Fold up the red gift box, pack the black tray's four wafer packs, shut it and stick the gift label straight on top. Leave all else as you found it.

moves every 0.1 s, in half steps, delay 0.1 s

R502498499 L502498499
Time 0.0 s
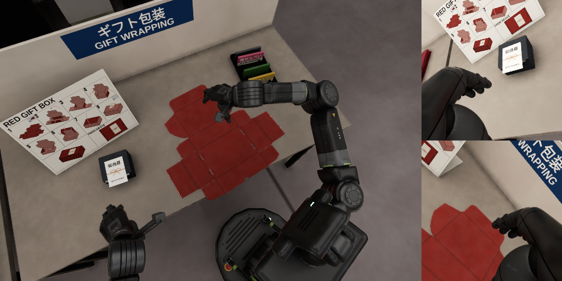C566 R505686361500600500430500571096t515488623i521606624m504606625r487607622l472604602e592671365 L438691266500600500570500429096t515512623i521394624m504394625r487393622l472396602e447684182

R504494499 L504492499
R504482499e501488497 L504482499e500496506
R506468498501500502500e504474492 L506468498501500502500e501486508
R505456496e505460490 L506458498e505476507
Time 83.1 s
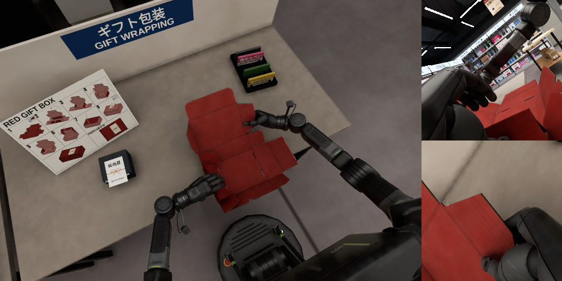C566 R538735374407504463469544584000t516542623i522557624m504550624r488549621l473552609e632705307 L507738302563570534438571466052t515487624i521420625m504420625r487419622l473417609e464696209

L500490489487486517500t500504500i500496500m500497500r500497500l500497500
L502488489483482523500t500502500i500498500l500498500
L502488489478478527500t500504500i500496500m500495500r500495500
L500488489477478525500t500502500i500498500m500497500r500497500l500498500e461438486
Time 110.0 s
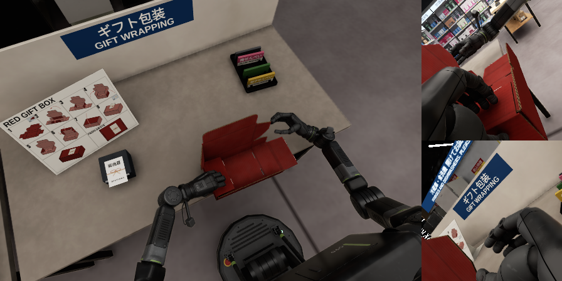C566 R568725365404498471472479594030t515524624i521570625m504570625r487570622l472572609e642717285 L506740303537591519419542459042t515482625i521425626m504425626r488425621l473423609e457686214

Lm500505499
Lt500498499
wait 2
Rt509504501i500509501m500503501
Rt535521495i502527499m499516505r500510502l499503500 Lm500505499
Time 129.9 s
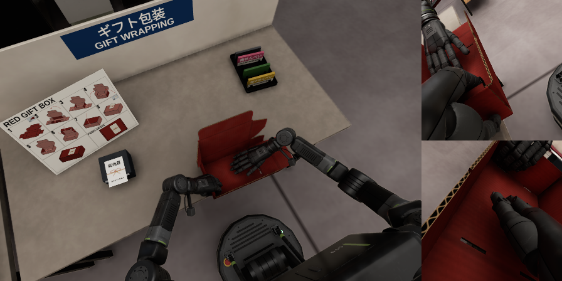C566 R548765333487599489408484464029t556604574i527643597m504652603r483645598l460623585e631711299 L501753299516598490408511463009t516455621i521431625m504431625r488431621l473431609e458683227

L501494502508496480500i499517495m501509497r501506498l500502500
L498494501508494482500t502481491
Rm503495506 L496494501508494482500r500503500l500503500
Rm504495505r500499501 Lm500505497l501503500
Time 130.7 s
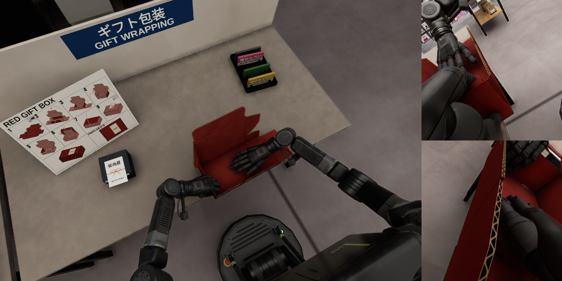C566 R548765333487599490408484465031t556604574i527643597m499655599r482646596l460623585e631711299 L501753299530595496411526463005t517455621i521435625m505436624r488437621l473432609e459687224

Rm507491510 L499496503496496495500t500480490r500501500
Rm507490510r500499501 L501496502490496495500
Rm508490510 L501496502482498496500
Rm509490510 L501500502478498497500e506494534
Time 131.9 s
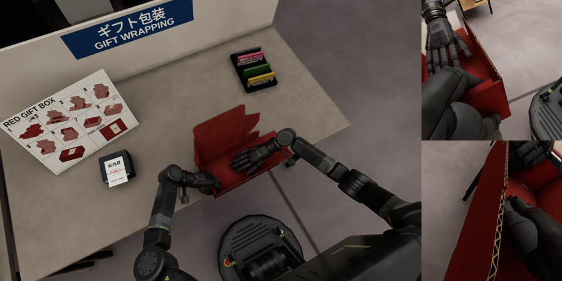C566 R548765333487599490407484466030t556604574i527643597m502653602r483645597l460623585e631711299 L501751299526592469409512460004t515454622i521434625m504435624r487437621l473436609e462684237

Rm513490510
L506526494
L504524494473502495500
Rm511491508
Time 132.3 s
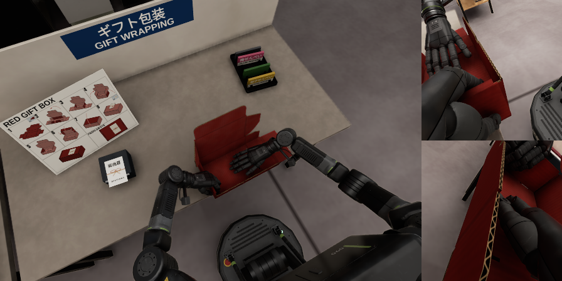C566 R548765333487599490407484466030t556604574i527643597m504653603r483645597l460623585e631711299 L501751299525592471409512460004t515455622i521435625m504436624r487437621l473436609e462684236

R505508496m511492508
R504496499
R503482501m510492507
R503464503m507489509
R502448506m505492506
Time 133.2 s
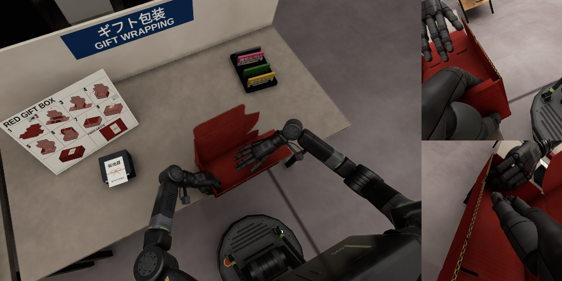C566 R550745333489599491408486464027t556604574i527643597m508648608r483645597l460623585e635708303 L502751300526592470409512459004t515454622i521434625m504435624r487436621l473436609e462684236

R523456417500526500500
R524484396502532499500m499502498
R524498383503536501500
R523500381503536501500
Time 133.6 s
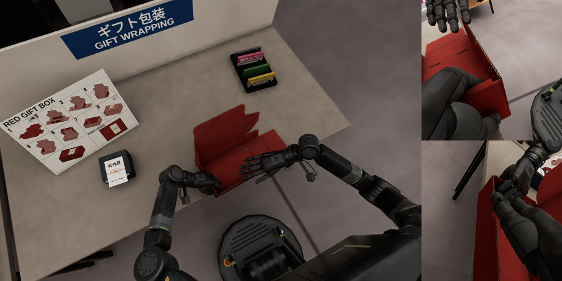C566 R555737314488599495402487483030t556604574i527643597m504654602r483645597l460623585e649711293 L502751300526592471409512459004t515454622i521434625m504435624r487436621l473436609e462684236

R522508390503534501500e546522386
R517518405503530501500
R510544443502518499500
R502568482500508500500
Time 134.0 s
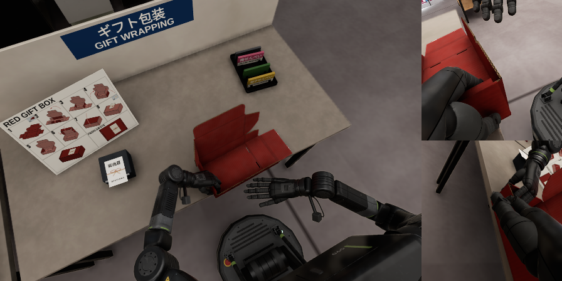C566 R559740291486599500401486507030t556604574i527643597m504654602r483645597l460623585e660715270 L502751300526592470409512459004t515454622i521434625m504435624r487436621l473436609e463684237

R499566503
R498548507
R499524504
R499508504
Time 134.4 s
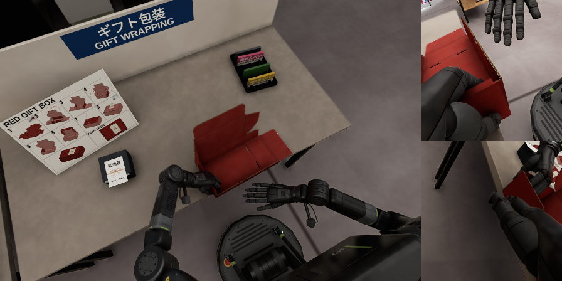C566 R559752291486599501401486509030t556604574i527643597m504654602r483645597l460623585e662716263 L502751300526592470409512459004t515454622i521434625m504435624r487436621l473436609e463684237

hold
R499500504
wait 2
R498502505
R496502508
hold
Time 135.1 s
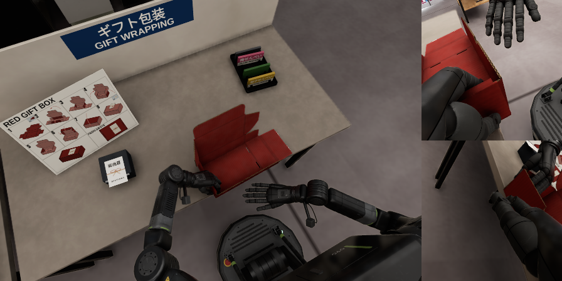C566 R559752291486599501401486508030t556604574i527643597m504654602r483645597l460623585e662715263 L502751300526592470409512459004t515454622i521434625m504435624r487436621l473436609e463684237

hold
hold
R502500516499498498500 Lt504476487i499515495m501506498r500502500
R500500530500494500500 Lt503482491i499512496m501504498
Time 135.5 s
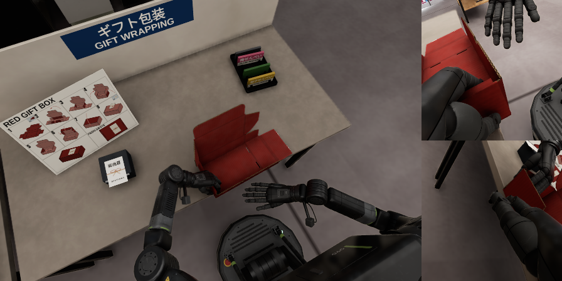C566 R559752291486599501401486508030t556604574i527643597m504654602r483645597l460623585e661716264 L502751300526592470409512459004t515454622i521434626m504435625r487436621l473436609e463684237

R497502533 Lt502486494i500509497m500503499r500501500
R493500528 Lt502489495i500508497m500502499
R491500522 L503530490t501491496i500507497
R490500519 L503532490t501493497i500506498l499499500
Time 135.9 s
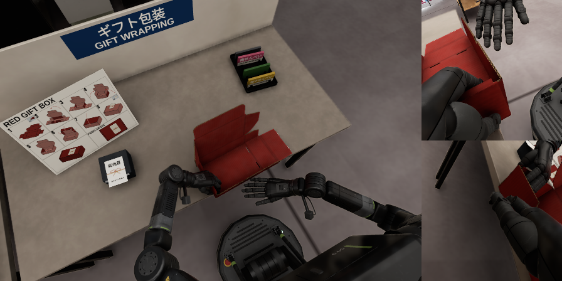C566 R559752297486599501401486506030t556604574i527643597m504654602r483645597l460623585e661715269 L502751300526592470409512460006t515454622i520433625m504434625r487436621l473436609e463684237

R492500513 Lt501494498i500506499m500502500
Lt501495498i500505499
Rl498502498 Lm501502499
R498500505
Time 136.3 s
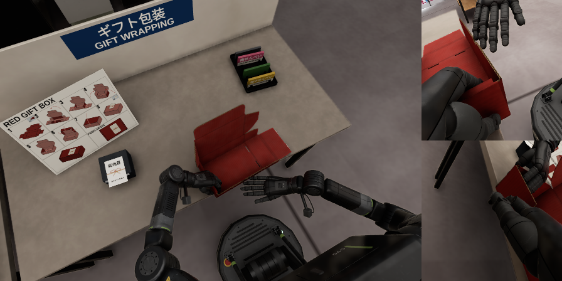C566 R558752298486599501401486506030t556604574i527643597m504654602r483645597l462621587e659715271 L502752300526592471409513460007t515455622i520432626m503434625r487436621l472435609e463684237

Rl497503497 Lt501495498r500501500
hold
Rl497502497 Lm500502500
hold
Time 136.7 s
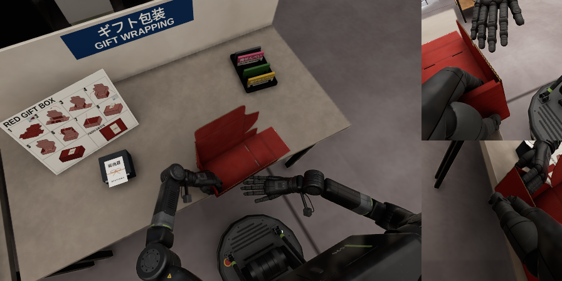C566 R558752299486599500401486506030t556604574i527643597m504654602r483645597l461623586e659715271 L503752300525592469409511460007t515455622i520432625m504434625r487436621l472435609e464684238

L495526487i501505499
L495528485t501495499
R497500503l498502497 L496532484
Rl497502496 L496534484
L496536482i500506499m500503499
Lt501494498
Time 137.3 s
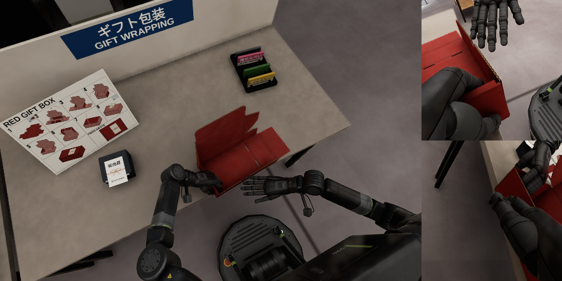C566 R558752298486599501401486505030t556604574i527643597m504654602r483645597l460622586e659715271 L503752300525592469409511461007t515455623i521432626m504434625r487436621l472435609e464685238

hold
Rl498502495
Rl498502495
Rl498503494
Rl498503493
Rl498504492 L496536482
Rl498504492 L497540480
Rl499501496 L497542480
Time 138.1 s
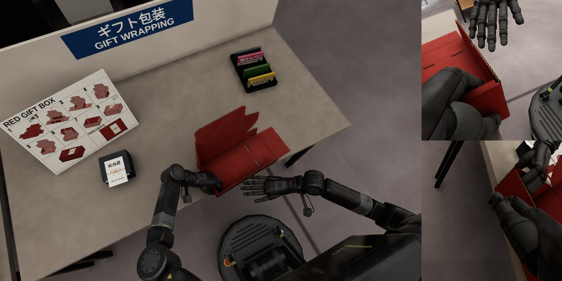C566 R558752299486599501401486505030t556604574i527643597m504654602r483645597l460624583e659715271 L503752300525592469409512461006t515455623i521433626m504435625r487436621l472436609e464685238

Rl499501497
Rl499501498
Rl499501499
Rl499501500
Rl499501501
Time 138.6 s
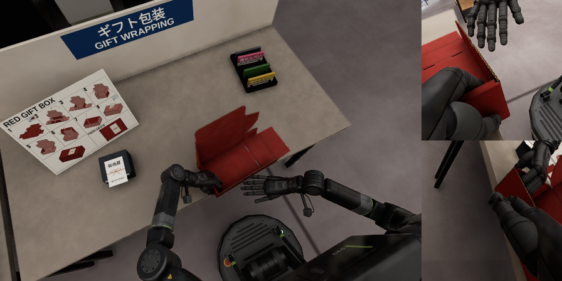C566 R558752298486599501401486506030t556604574i527643597m504654602r483645597l459625579e659715271 L503753300525592470409512461006t515455623i521433626m504435625r487436621l471436609e464685238

Rl499500501
Rl499500501 Lt502488495i500509497m500504499r501502500l501500500
Rl499500501 Lt503477488i500515495m500507497r501503499l501501500
Rl499499501 Lt505470483i500519494m500509497r500504499
Rl499499502 Li499519494r500504499
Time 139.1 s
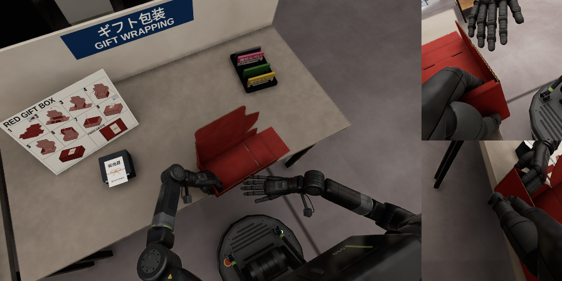C566 R558752298485599501401485506030t556604574i527643597m504654602r483645597l459625582e659715271 L503753300525592470409512461005t515454623i521433625m504435625r488437621l472436609e464685238

Ll501501500
Rl500499502
Rl499499501
Rt501500500l501500500
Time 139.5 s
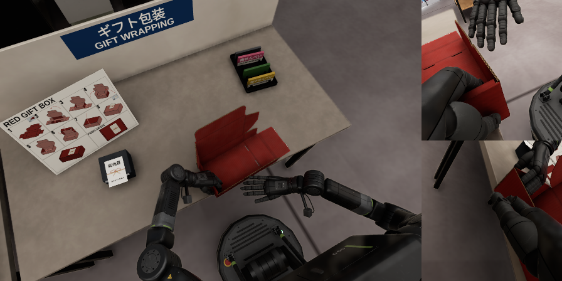C566 R558752299485599501401485506030t556604574i527643597m504654602r483645597l460624584e659715271 L503753300525592470409512461004t515454623i520434625m504436625r487438621l472437609e464685238

Rt520485507i498497503m500498502l500500499
Rt530454522i496493506m500491505r501497503l501501500
Rt514421536i495490508m500485506r503492505l504501500
Rt473402534i496490507m500482503r504491505l507500501
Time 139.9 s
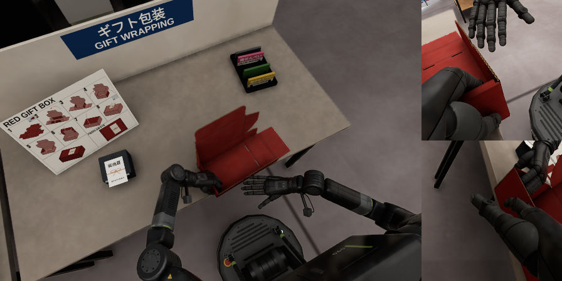C566 R558752299486599501401486506053t581575589i524638602m504647607r483643599l461624583e659715271 L503753300525592470409512461004t515454623i520434625m504436625r487438621l472438609e464685238

Rt434406511i498494504m500490500r504491503l508501500
Rt444443497m499495499l504500500
Rt466471488m499497499r501497501l502501499
Rm500498500
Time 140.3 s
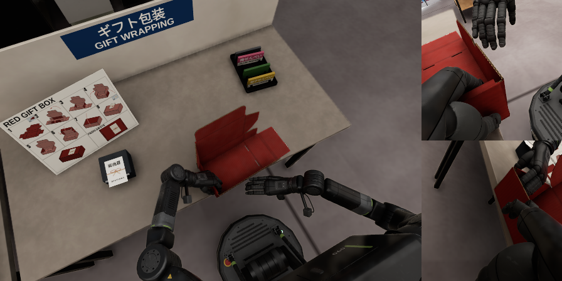C566 R558752299486599501401486506096t523471612i521630607m504632608r488632604l468624585e659715271 L503753300525592470409512461004t515454623i520434625m504436625r487438621l472438609e464685238

Rt499496497i500498501m500498501r500499501l502499501
R503492503t500508507i500493506m500493506r500493506l502494507
R515478505t498511509i500488510m500488510r500488510l503491510
R533460516494502500500t497511507i500488509m500488509r500487510l502491509e532482508
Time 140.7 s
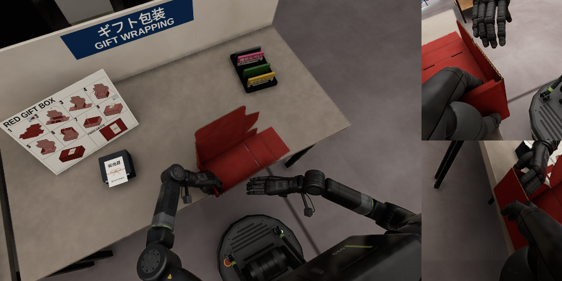C566 R559751299486599501401486506096t517469612i521626611m504626612r488627608l470621588e660715271 L503753300525592470409512461004t515454623i520434625m504436625r487438621l472438609e464685238

R551440529487506505500t499508504i500487509m500488509r500487509l501489509
R559436545474514511500i500487508m500488508r500487508l500489509
R556448563461522516500i500487507m500488506r500487505l500490507
R554456574452528519500t500503502i500486504m500486503r500487503l500490506e544464516
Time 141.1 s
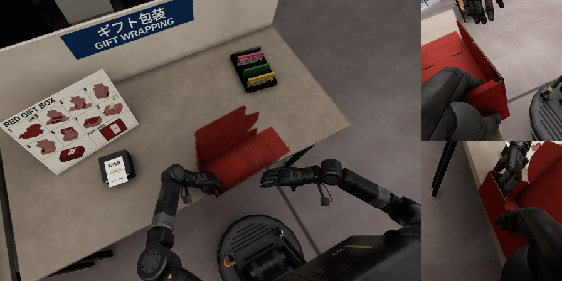C566 R570739305480597489403481515096t516479618i521609623m504610624r488610620l472607600e669709274 L503753300525592470409512461004t515454623i520434625m504436625r487438621l472438609e464685238

R551458577449530523500t500505503i500488502m500487501r500489501l500492505e532474508
R545462579449528523500t500508504i500494500m500490500r500495500e519484506
R535466581449528523500t500509504i500496500m500496500r500496500l500499501
R509474586449528523500t500512503i500498500m500498500r500497500l501498501
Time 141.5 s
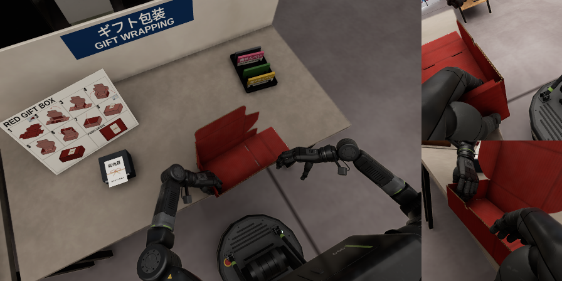C566 R581729322457580459414477545092t515487623i521595626m504595626r488597622l472597606e676703278 L503753300525592470409512461004t515454623i520434625m504436625r487438621l472438609e464685238

R482486593449530523500t500510502
R458498602451530522500l500498501
R442506606451530522500t499504500
R434508606451528522500t500503500i500498500m500499499
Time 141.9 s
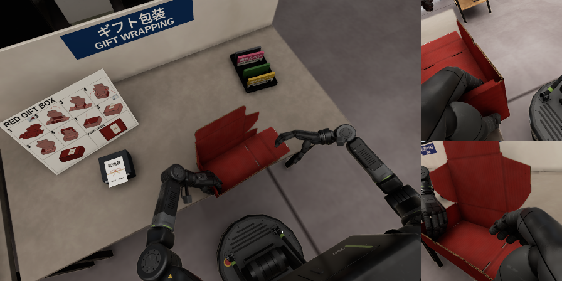C566 R575727339437557447428483567082t515497625i521594626m504594626r488595622l472596607e667707284 L503753300525592470409512461004t515454623i520434625m504436625r487438621l472438609e464685238

R433508605451528522500t500511501i500493500m500496499
R435508598454528519500t500501500i500499500m500499500
R441508589457526517500i500503499m500502500
R451508571467522514500i500504500
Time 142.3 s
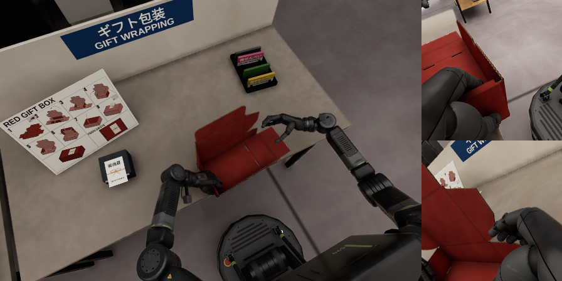C566 R562727360420525446444500583073t515503625i521590626m504592625r488595622l472595607e647710295 L503753300525592470409512461004t515454623i520434625m504436625r487438621l472438609e464685238

R465506551476516511500i500502500
R478506529487510505500
R490504512
hold
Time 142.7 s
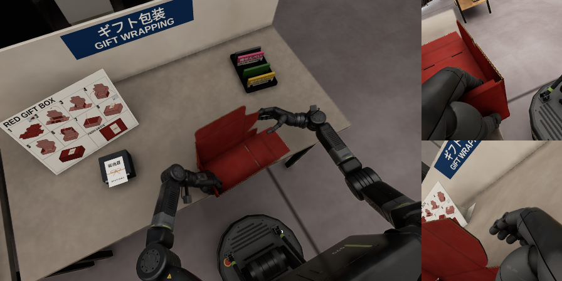C566 R556727369413511451452510587078t515501625i521594625m504594625r488595622l472595607e636710300 L503753300525592470409512461004t515454623i520434625m504436625r487438621l472438609e464685238

R497502503499500498500
hold
hold
R488502496
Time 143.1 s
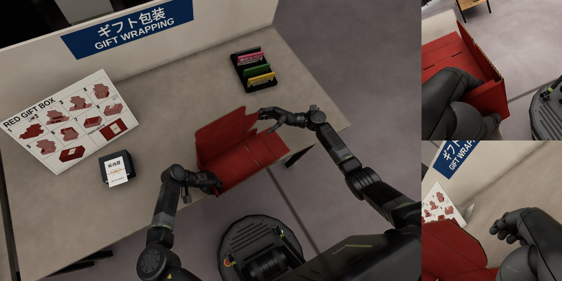C566 R556727369413511451452510587078t515501625i521594625m504594625r488595622l472595607e636709301 L503753300525592470409512461004t515454623i520434625m504436625r487438621l472438609e464685238

R476500487
R459502474
R444502463500500500500
R443502459503500501500
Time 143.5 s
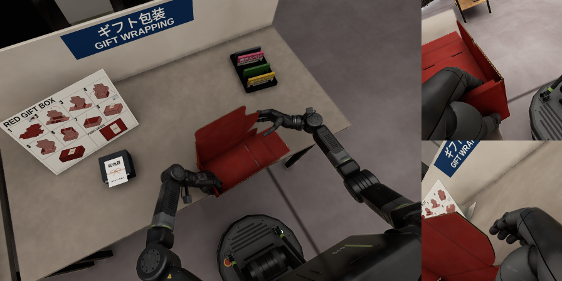C566 R550727365413511451452510587078t515501625i521594625m504594625r488595622l472595607e635711299 L503753300525592470409512461004t515454623i520434625m504436625r487438621l472438609e464685238

R454500466
R473502473504500501500
R493504481507498502500
R504504482508498504500
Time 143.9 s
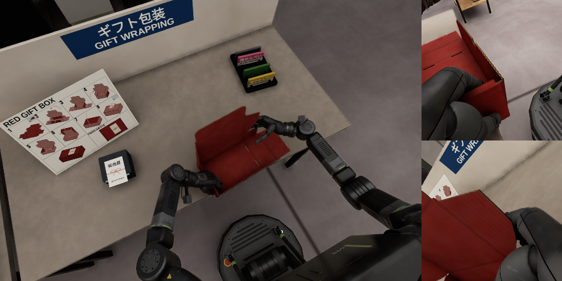C566 R543727358413512452452507588078t515501625i521594625m504594625r488595622l472595607e633714293 L503753300525592470409512461004t515454623i520434625m504436625r487438621l472438609e464685238

R507504483508498504500 L497542480
R505504483508498504500
R505506485507496502500
R503504490507498502500
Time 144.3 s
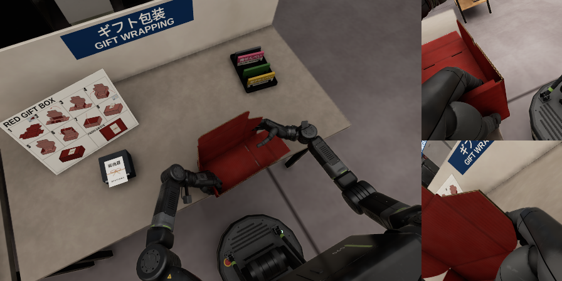C566 R545728354414513451451500587079t515501625i521595625m504595625r488595622l472595607e635716290 L503753300525592470409512461004t515454623i520434625m504436625r487438621l472438609e464685238

hold
R497502499m500498501
hold
hold
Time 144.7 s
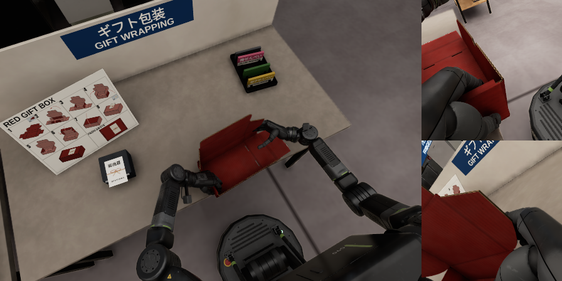C566 R546728353414513451451497587080t515500625i521595625m504595625r488595622l472595607e635717288 L503753300525592470409512461004t515454623i520434625m504436625r487438621l472438609e464685238

Ri500498500m500498500 L494542479t504475486i500516495m501507497
L493542479t501489495i500507498m500503499r500501500
Ri500497501m500497500 L492542477t500501500i500499500m499500500r500499500l500499500
L489542476t500501500m500499500r500499500
L487542477t500502500i500499500m500498500r500498500l500498500
L487542477t500502500i500499500m500498500r500498500l501497500
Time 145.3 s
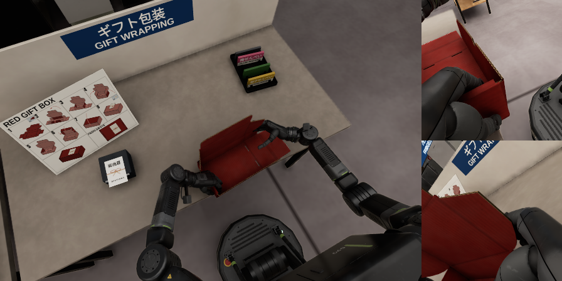C566 R546728353414513451450497587078t515500625i521594626m504594626r488595622l472595607e635717288 L503753300525592470408512461009t515456623i520431626m503434625r487436622l471437609e463685238

Rm499498500 Lt500505500i500496500m500496500r500496500l501495500
R494502502i499498500 Lt500515501i500493500m500494500r500494500l501494500
Lt500515501r500496500
Lt500511501i501499500m501499500r500499500
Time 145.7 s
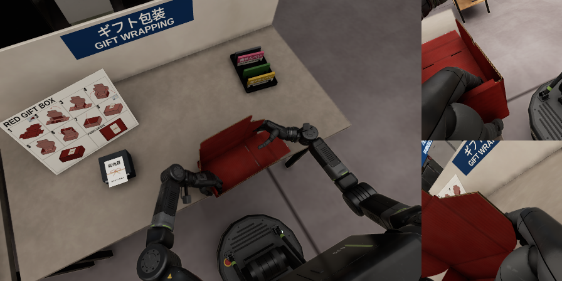C566 R546728353414513451450497587078t515500625i521593626m504594626r488595622l472595607e635717288 L502753300524592470408511462024t515466624i520426626m503428625r487431622l471431609e463685238

Li501503499m501502500r500501500
R493502509497500497500i500499500 Lt500503500i501505499m500504500
R489502517494500496500i500499499 Li500505500
R488500519492500496500 Lt500501500i500504500m500502500
